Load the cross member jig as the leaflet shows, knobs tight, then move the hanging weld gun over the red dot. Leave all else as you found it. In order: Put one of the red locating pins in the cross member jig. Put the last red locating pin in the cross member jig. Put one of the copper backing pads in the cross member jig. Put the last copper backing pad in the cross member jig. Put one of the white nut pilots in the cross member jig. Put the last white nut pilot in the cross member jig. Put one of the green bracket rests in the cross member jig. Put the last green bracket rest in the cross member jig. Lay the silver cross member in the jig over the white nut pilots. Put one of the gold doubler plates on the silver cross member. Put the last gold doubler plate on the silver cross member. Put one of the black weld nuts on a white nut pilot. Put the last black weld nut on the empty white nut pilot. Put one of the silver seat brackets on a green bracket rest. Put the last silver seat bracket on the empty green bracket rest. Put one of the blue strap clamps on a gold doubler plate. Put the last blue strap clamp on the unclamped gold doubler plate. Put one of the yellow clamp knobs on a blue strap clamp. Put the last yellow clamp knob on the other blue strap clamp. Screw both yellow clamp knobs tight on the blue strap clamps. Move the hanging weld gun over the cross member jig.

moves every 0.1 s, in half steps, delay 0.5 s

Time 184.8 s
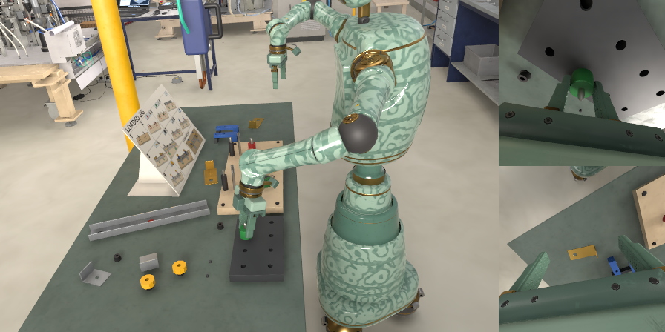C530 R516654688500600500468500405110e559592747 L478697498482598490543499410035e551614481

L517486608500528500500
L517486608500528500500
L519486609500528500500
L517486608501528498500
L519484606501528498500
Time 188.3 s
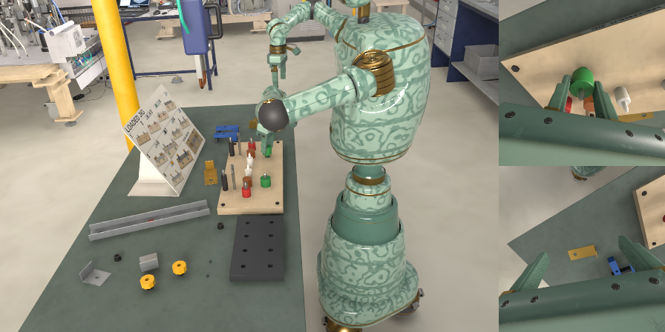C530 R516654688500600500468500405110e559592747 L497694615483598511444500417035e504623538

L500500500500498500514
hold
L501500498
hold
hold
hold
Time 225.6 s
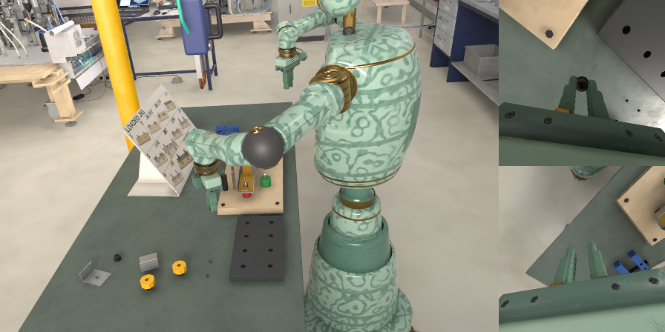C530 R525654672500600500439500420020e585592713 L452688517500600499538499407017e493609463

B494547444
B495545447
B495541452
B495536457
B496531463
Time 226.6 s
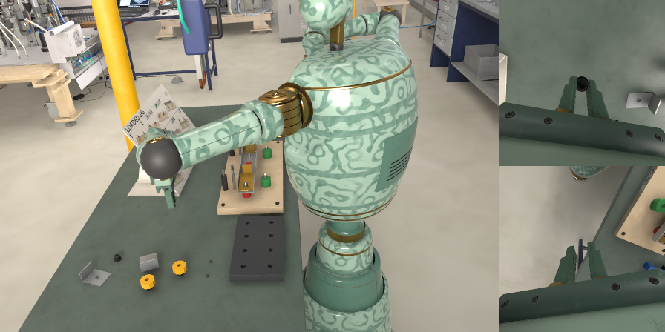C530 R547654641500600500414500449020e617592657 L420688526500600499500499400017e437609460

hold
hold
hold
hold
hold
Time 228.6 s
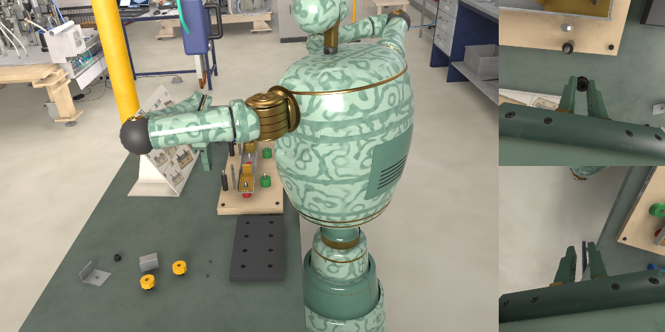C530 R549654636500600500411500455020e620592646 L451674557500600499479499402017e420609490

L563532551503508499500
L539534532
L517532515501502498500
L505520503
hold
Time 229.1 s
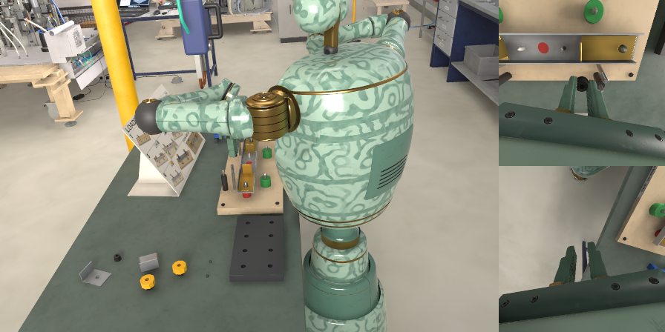C530 R549654636500600500411500455020e620592646 L471674573500600499471499404017e423609517

hold
L500500500
L500502500
L503514502
L505526503501500503500
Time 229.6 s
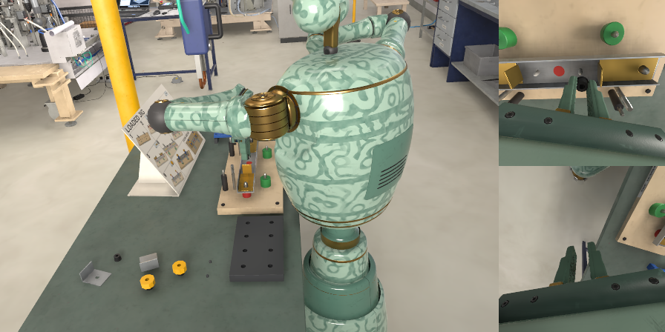C530 R549654635500600500411500455020e620592646 L479681579500600500468500405017e428614529

L503526502
L502522501
L500520500
L500520500
L501520498
L500518500
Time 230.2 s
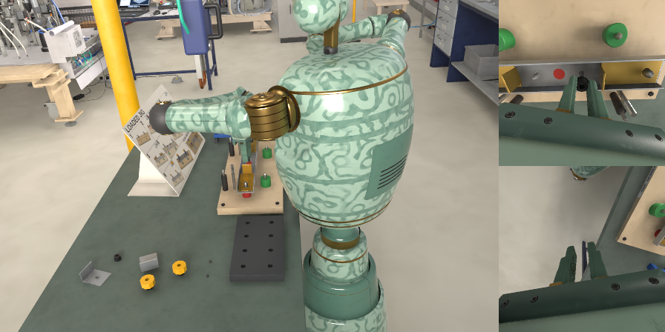C530 R549654636500600500411500455020e620592646 L480684580499600500468500405017e429616530

L500510500
hold
hold
L500500500500500500510
hold
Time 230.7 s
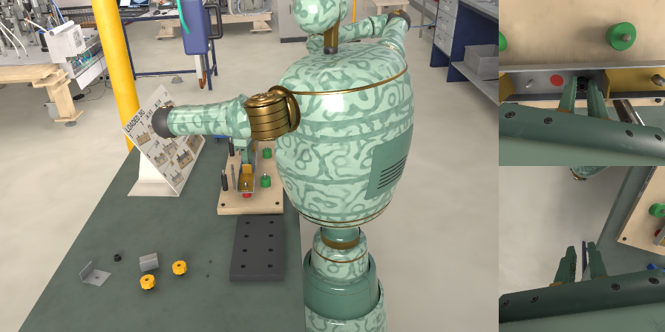C530 R549654635500600500411500455020e620592646 L480690580499600500468500405017e429620531

hold
hold
hold
hold
L501456498
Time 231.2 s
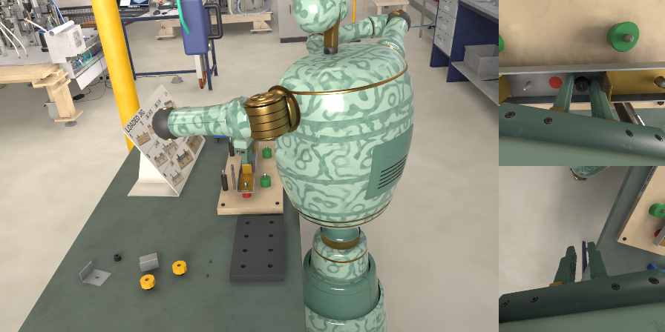C530 R549654636500600500411500455020e620592646 L480692580499600500467500405027e429620531

L498416496
L485420482e482456475
L468440467500498500500
L447460448498494499500
L433476433498494499500
L427488427500494500500
L425498426499494502500
L427508427497494501500
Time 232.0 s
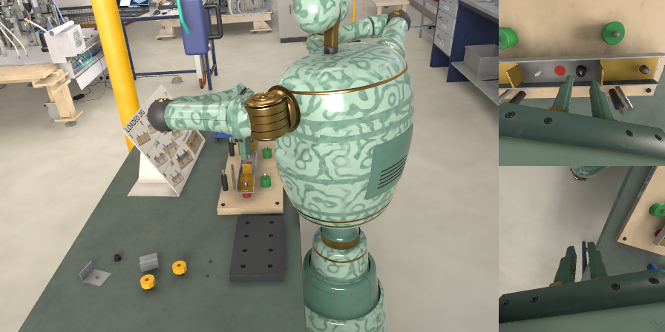C530 R549654636500600500411500455020e620592646 L478679579499600501468500405027e427613528

L426514428498494499500
L424518427500494500500
L427518427499494502500
L429518428499494502500
L426518428499494502500
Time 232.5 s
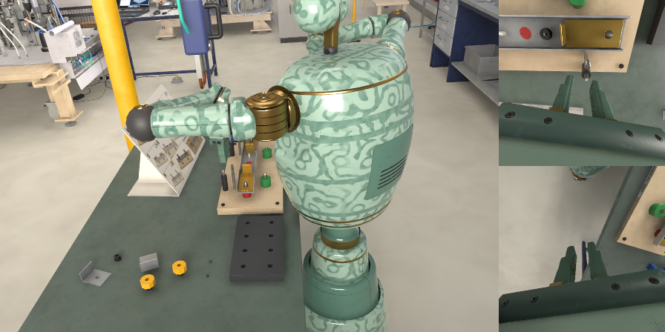C530 R549654635500600500411500455020e621592646 L461673562499600501473501404027e420607502

L426516428498494499500
L427516431500494500500
L428518429499494502500
L426518428499494502500
L426516428500494500500
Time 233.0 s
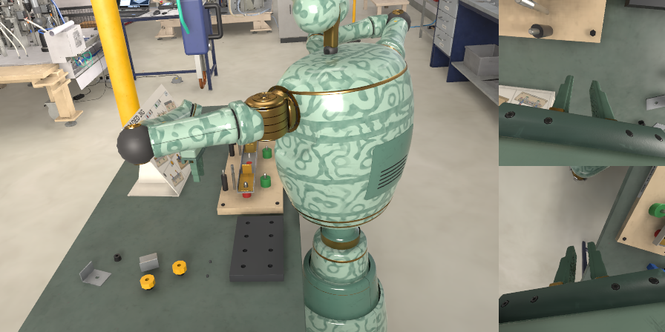C530 R549654635500600500411500455020e621592646 L440677542500600501478501402027e423608472

L427516431500494500500
L427516431499494502500
L427516431499494502500
L427516431499492502500
L427518431500494500500
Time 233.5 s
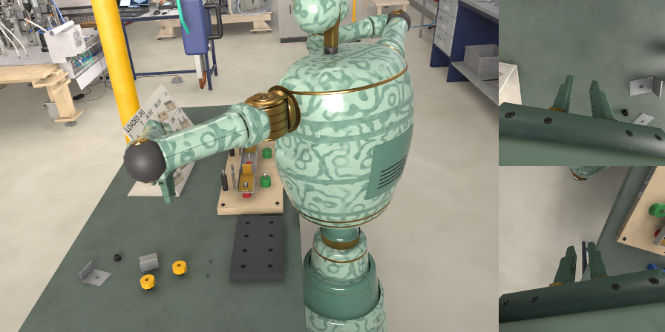C530 R549654635500600500411500455020e621592646 L419682522500600500483500401027e432608453

L432516434502494501500
L439514443501494503500
L455510457499496502500
L473506475
L487502490
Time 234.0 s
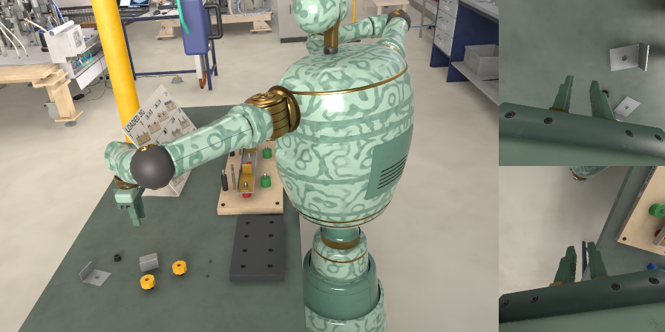C530 R549654635500600500411500455020e620592646 L398687503500600500489500401027e437607447

hold
L500498500
hold
L500502500500500500504
L502522497
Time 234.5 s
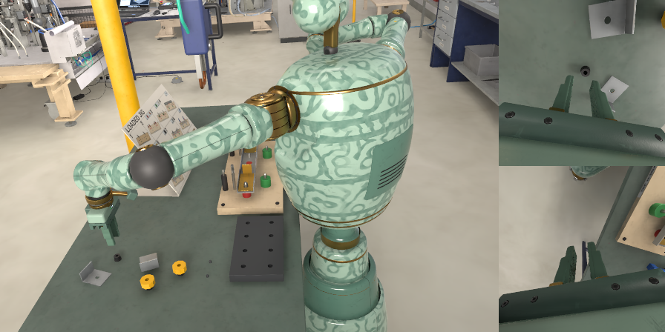C530 R549654635500600500411500455020e620592646 L384691489501600500493500400027e437608447

L504542493501498503500
L503548495
L502544497
L501540498
L502536501
L501520498
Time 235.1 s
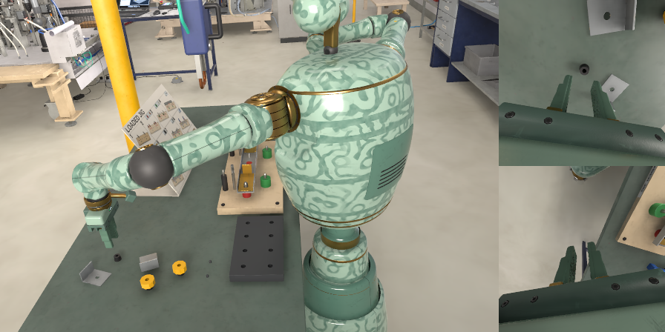C530 R549654635500600500411500455020e620592646 L384693488500600500493500400031e436608448

L501504498
L501500498
hold
L500500500500500500469
L500498500
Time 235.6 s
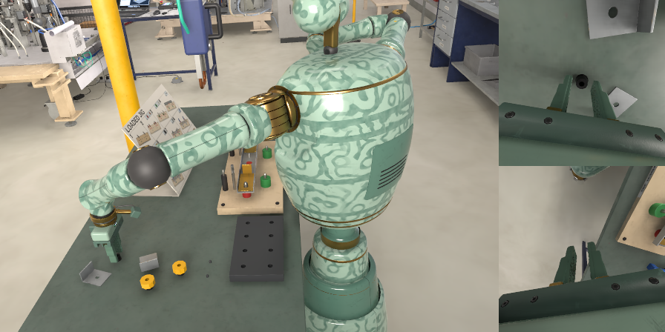C530 R549654635500600500411500455020e620592646 L384705488499600500494500400031e434610452

hold
hold
hold
hold
L502468501
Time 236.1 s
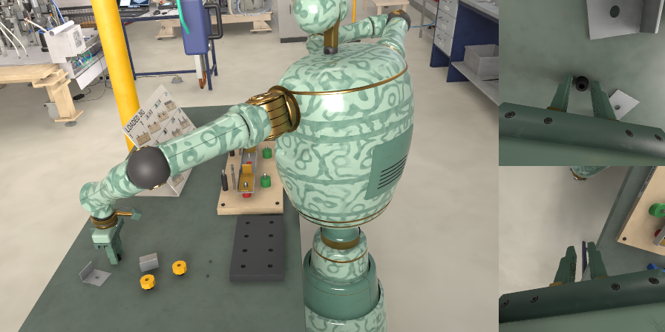C530 R549654635500600500411500455020e620592646 L384706487499600500494500400031e434610452

L506436506
L528434528498502499500
L547448554498504499500
L560466571500506500500
L567478579501506498500
L569484580499504497500
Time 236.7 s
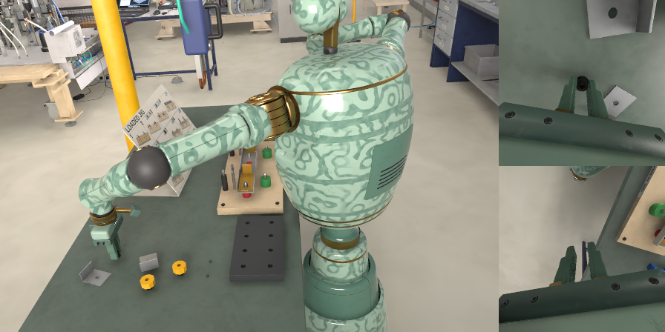C530 R549654636500600500411500455020e620592646 L384701488499600500494500400018e435610450

L569484580499506497500
L567484579501506498500
L569484580500506500500
L568484577500506500500
L567482579501504498500e469504552
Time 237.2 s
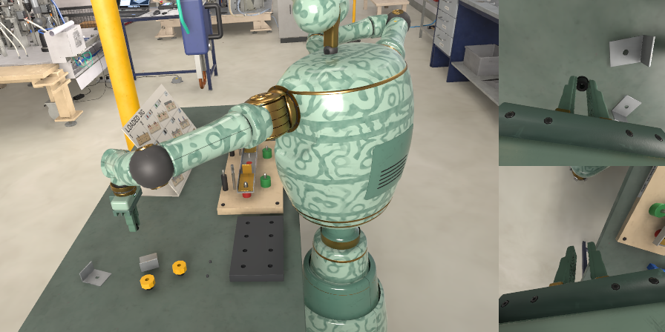C530 R549654635500600500411500455020e620592646 L399690505499600500490500401018e437607448

L569482580501504498500
L567484579500506500500
L568486577501506498500
L567484579501506498500
L567482579500506500500
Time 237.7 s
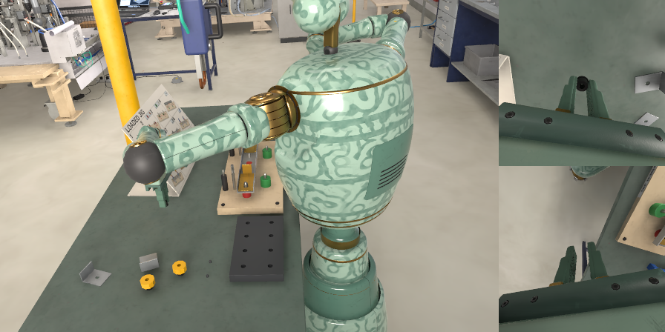C530 R549654635500600500411500455020e620592646 L418686527499600500485500401018e431610457

L567482579500506500500
L567484579501506498500
L567484579501506498500
L567486579
L569490580501504498500
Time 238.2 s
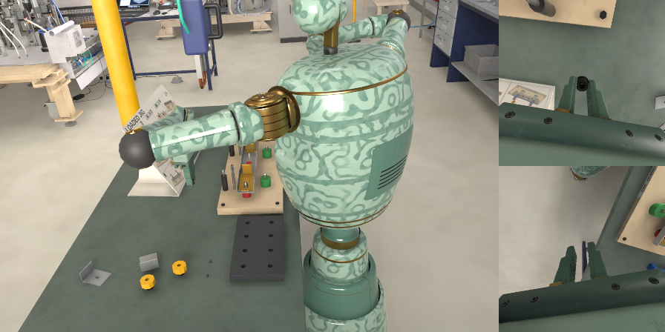C530 R549654635500600500411500455020e620592646 L436681549499600500480500402018e422611477

L569494580501506498500
L569496580501506498500
L567496579500506500500
L565496578502506501500
L563502574503506499500
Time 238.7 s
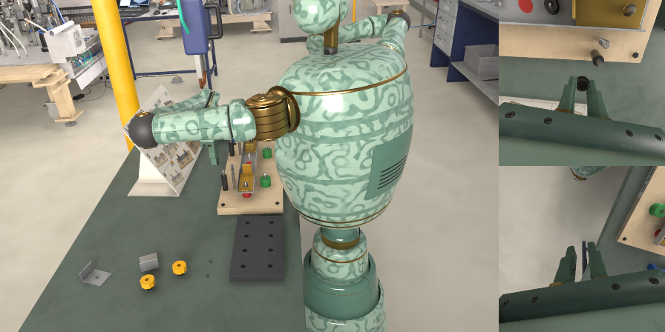C530 R549654636500600500411500455020e620592646 L455678571499600499476499403018e421613505

L555510568
L536520545501502498500
L515524518
L502516504503502499500
hold
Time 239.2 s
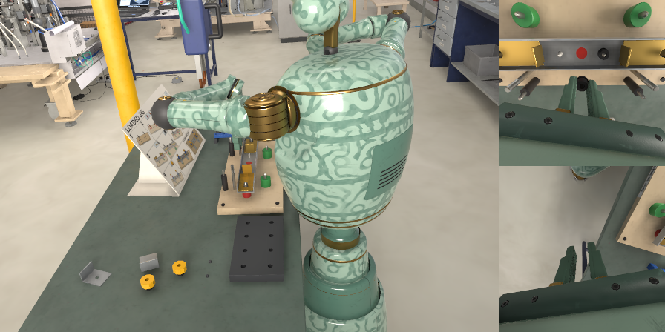C530 R549654636500600500411500455020e620592646 L474677593499600499470499405018e430614533

hold
hold
hold
hold
L499500497
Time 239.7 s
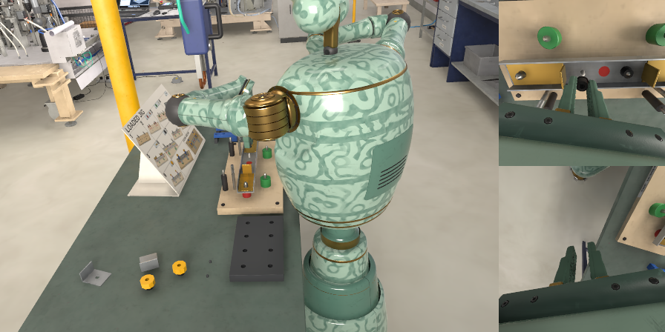C530 R549654635500600500411500455020e620592646 L481681602500600500468500405018e437617544

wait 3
L501516498499500502500
L501530498498500503500e508522502
L501528498
L500520500
L498518499
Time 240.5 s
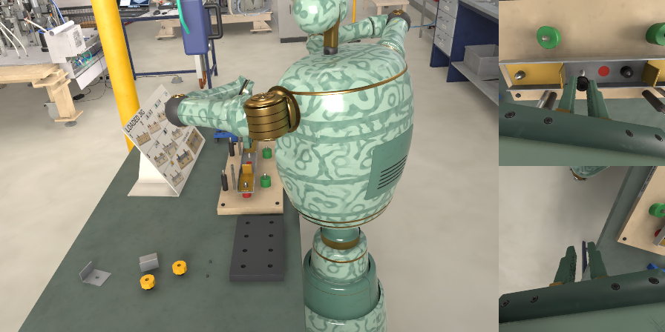C530 R549654636500600500411500455020e620592646 L481681601500600500468500405018e437617544

L499518497
L501518498
L500516500
L500510500
hold
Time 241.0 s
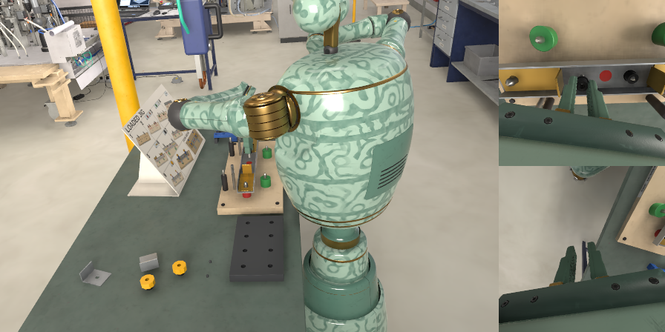C530 R549654636500600500411500455020e620592646 L481687601499600499468499405018e438621544

hold
L500500500500500500510
hold
hold
L501500498
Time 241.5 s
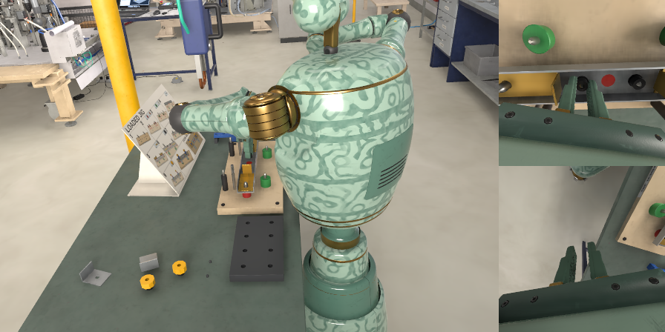C530 R549654636500600500411500455020e620592646 L481692601499600499468499405018e439623544

hold
hold
hold
L500454500
L499416495500498500500
L490422478500490500500
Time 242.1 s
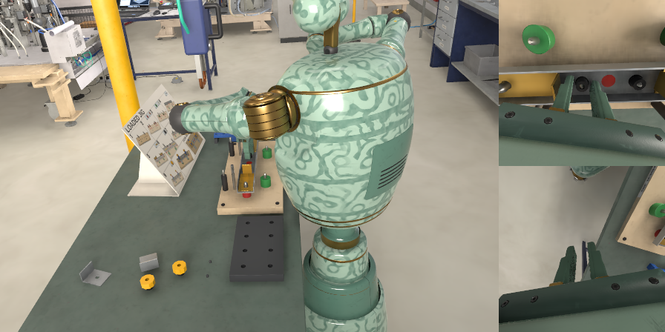C530 R549654636500600500411500455020e620592646 L481692601499600499468499405028e439623544

L479448457500480500500
L467468441500470500500
L460482430498466499500e461502433
L460488425498464499500e464506428
L460490425497462501500e465504421
L459490427499462502500
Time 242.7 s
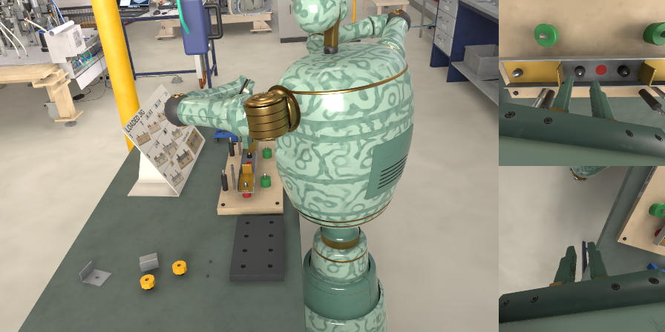C530 R549654636500600500411500455020e620592646 L480679599499600500471499404028e436615542

L460494425499464502500
L460498425498464499500
L460500425498462499500
L459504424500462500500
L460508425499464502500
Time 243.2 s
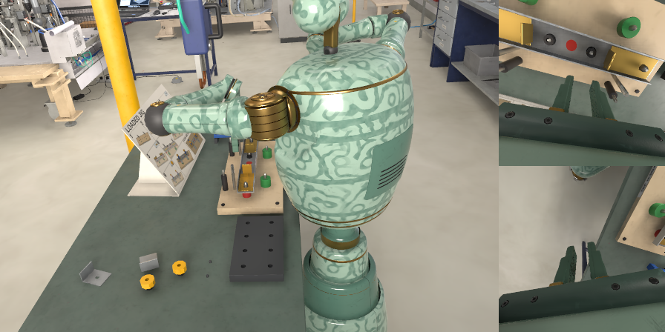C530 R549654636500600500411500455020e621592646 L470673581499600500503500400028e426615524

L461510428497464501500
L459510427498462499500
L459510427500462500500
L461510428500464500500
L461510428500464500500
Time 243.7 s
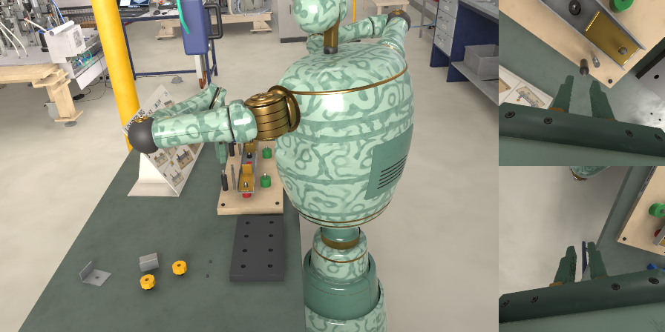C530 R549654636500600500411500455020e621592646 L458673561499600500538500407028e420615499

L461510428499464502500
L461510428497464501500
L461510428498464499500
L460510430500464500500
L460510430500464500500
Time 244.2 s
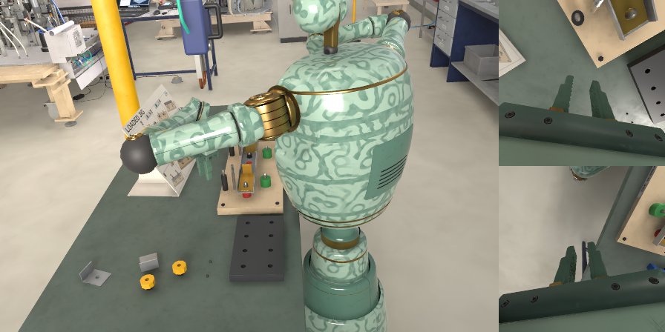C530 R549654635500600500411500455020e621592646 L447676541500600500568500426028e424614473

L461510428500464500500
L461510428500464500500
L460510430499464502500
L458510429499464502500
L459510427500464500500e542488464
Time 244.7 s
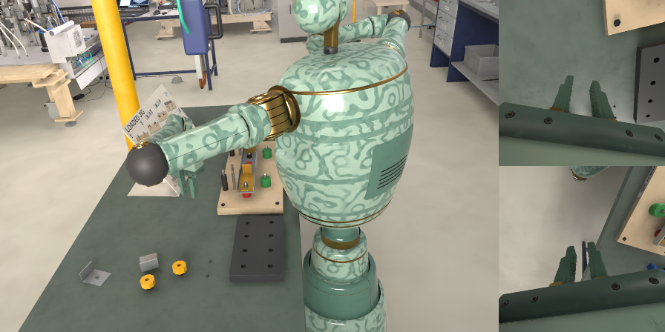C530 R549654635500600500411500455020e620592646 L436679521500600499589500454028e434608451

L461510428500464500500
L460510430502464501500
L462508431502464501500
L464508435500466500500
L468508444499472502500
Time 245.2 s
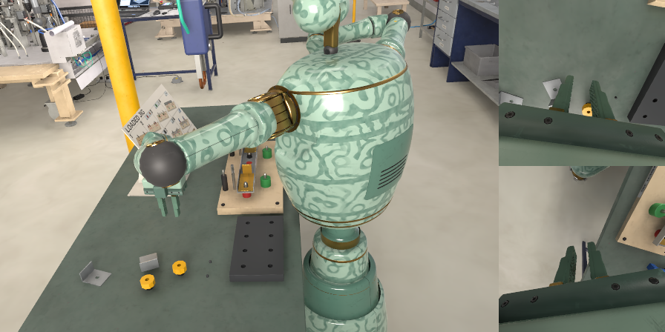C530 R549654635500600500411500455020e620592646 L425681503500600499599500484028e446600437

L478506462499480502500
L488502477500488500500
L494500490
hold
hold
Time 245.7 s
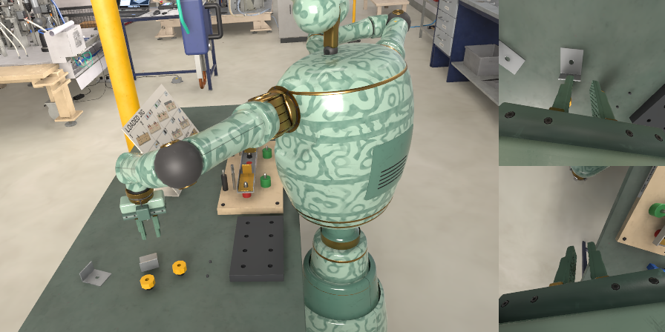C530 R549654635500600500411500455020e620592646 L413685482501600500598499522028e455598431

L500498500
L500498500500500500536
hold
hold
hold
L501504498
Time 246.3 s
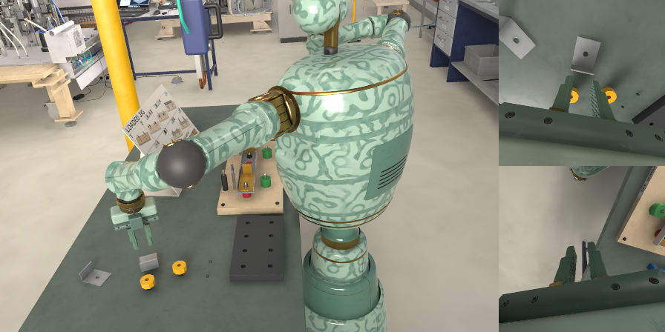C530 R549654635500600500411500455020e620592646 L410686476500600500595500532028e456597430

L502526497499500502500
L502546497
L504550498499502502500e487518506
L503546499
L500542500
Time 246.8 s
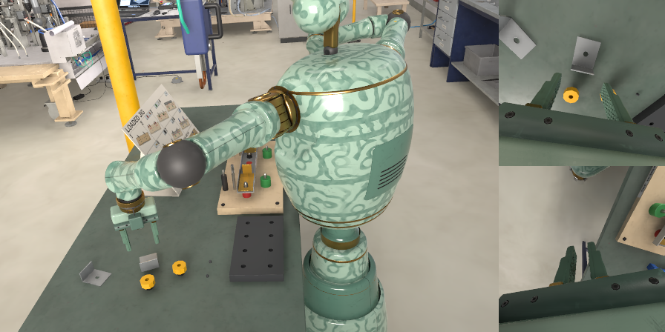C530 R549654635500600500411500455020e620592646 L410685476500600500595500532064e456597430

L501536498
L500520500
hold
hold
hold
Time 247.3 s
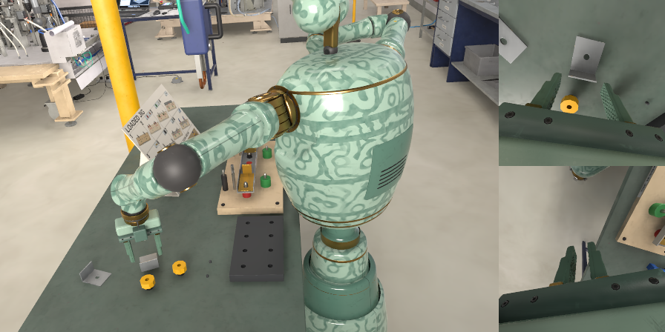C530 R549654635500600500411500455020e620592646 L410696475499600499595501531064e453601432

hold
L500500500500500500460
L501500498500500500460
L501500498500500500460
L500500500500500500490
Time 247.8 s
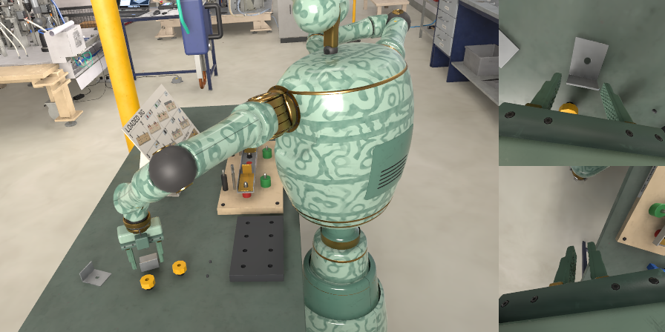C530 R549654635500600500411500455020e620592646 L411701475499600499595501531064e451602434

L500500500500500500490
L500500500500500500490
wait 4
L502468501
L506436506500502500500
L521428531500512500500
L534438560500524500500
L545454578501532498500e488502509
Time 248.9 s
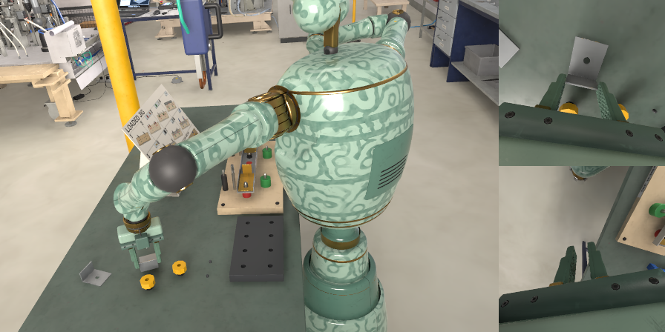C530 R549654635500600500411500455020e620592646 L410701475499600499595501531050e451602434

L549466587499536497500e474510517
L550470592500538500500e463518527
L553472592500536500500
L553470592501536498500
L554472590501538498500
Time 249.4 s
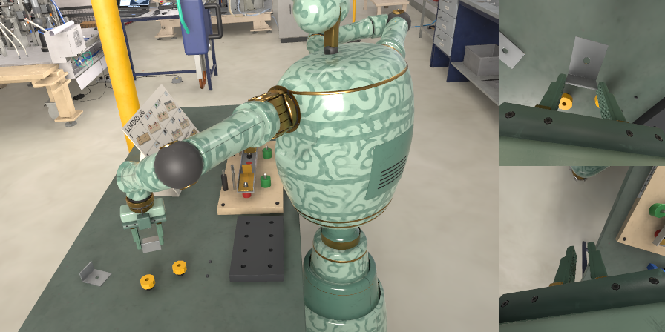C530 R549654635500600500411500455020e620592646 L415687482498600499598502522050e454598432

L551472591500538500500
L551470591500536500500
L551470591501536498500
L549472590501536498500
L551472591501536498500e449518609
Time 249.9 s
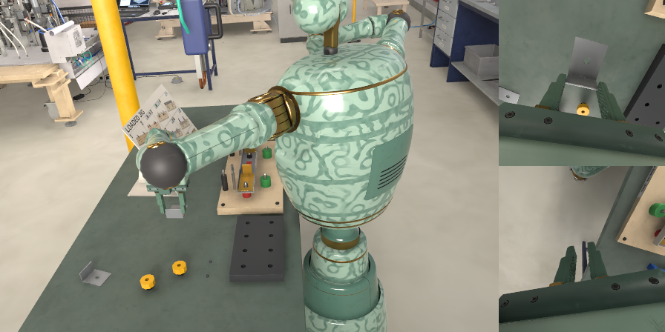C530 R549654635500600500411500455020e620592646 L429679507499600499599501487050e444602439

L551474591500536500500
L551480591500536500500
L553486592501538498500
L553492592501538498500
L552498593501536498500
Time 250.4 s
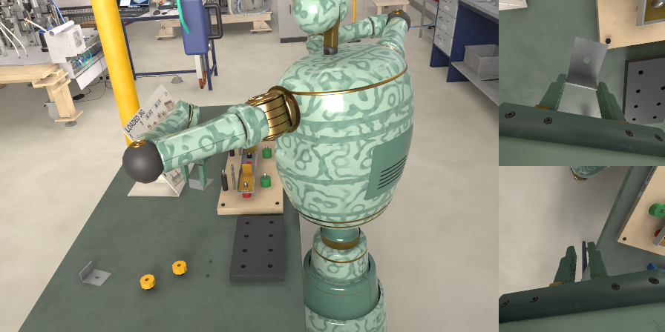C530 R549654635500600500411500455020e620592646 L443671532499600500588501453050e428611462

L552502593501536498500
L552504593503538499500
L553508592503536499500
L552510593503536499500
L552512593501538498500
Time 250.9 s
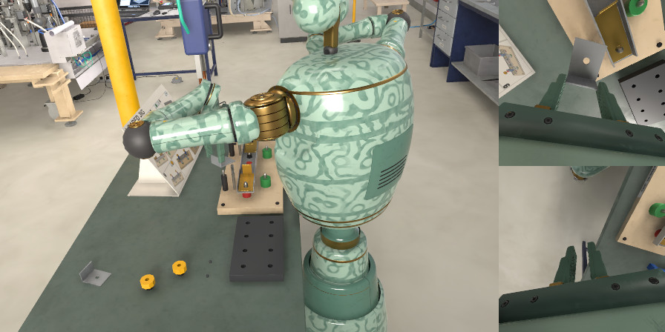C530 R549654636500600500411500455020e620592646 L457666558499600499566500425050e420613496

L552512593501538498500
L550512592503536499500
L550514592504536498500
L547520586503534499500e561512569
L541526573503528499500
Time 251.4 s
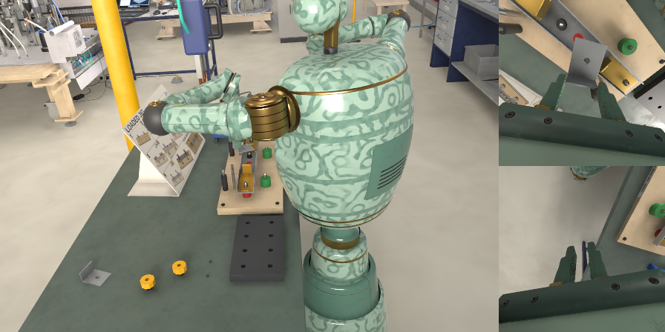C530 R549654636500600500411500455020e620592646 L472668584499600499536499407050e427613528

L524528546503518499500
L508528518503508499500
L500518504501502498500
hold
hold
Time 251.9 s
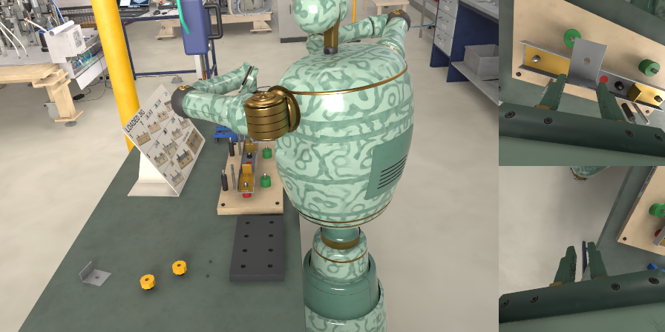C530 R549654636500600500411500455020e620592646 L486673609499600499502499400050e443613551

hold
L501506498502498497500
L501514498501496494500
L500518500
L500520500501500498500
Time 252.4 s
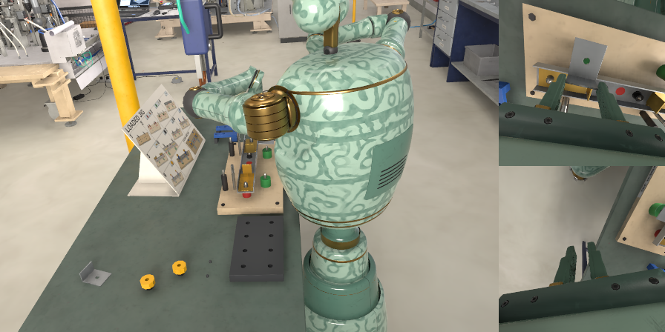C530 R549654635500600500411500455020e620592646 L490678615500600499493499400050e449616556

L500522500
L498520499
L498520499
L498518499
L500510500
